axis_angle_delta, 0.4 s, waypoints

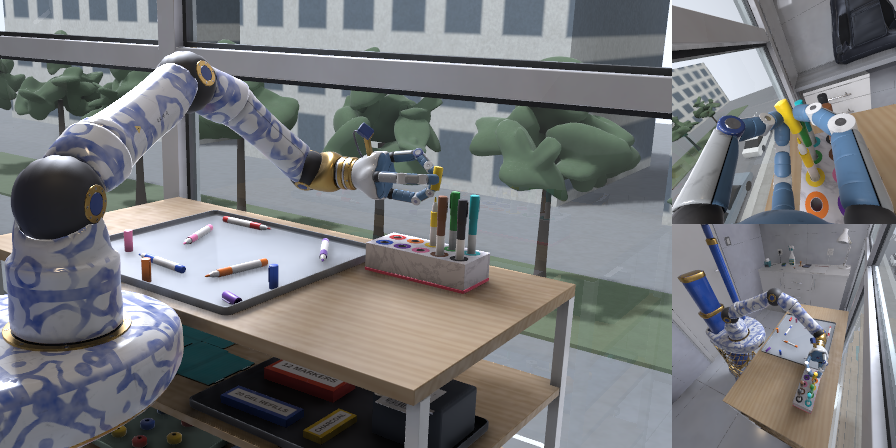R 694 -90 947, 30 -95 5, -57 -22 -79, 8, tips 0 -9 144, 18 9 147, -7 2 141. Base. Camera -383 -937 1222, 68 69 -25, 71 -70 2

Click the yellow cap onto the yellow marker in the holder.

position: 0.1 0.0 -0.3; rotation: 0.13 -0.99 0.01 6.1; gripper: 0.0; thumb: 0.0 1.0 -0.6; index: -2.3 -1.2 -1.4; middle: 0.9 -0.3 -0.5
base: 0.0 0.0 0.0
